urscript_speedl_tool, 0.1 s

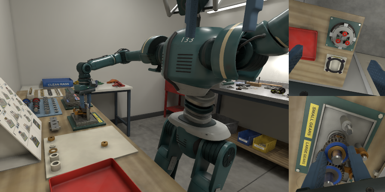R -324 278 929, 0 100 0, -48 0 -88, 36. L 126 -54 325, 0 100 0, 51 0 -86, 110. Base. Camera 379, 1 23 97, 100 -3 0

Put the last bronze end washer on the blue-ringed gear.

speedl(in_tool([0.006, 0.010, -0.070, 0.00, 0.00, 0.00]), a=5) # right
rq_move(160) # right
speedl(in_tool([0.000, 0.000, 0.000, 0.00, 0.00, 0.00]), a=5) # left
rq_move(0) # left
set_base([0.000, 0.000, 0.00])
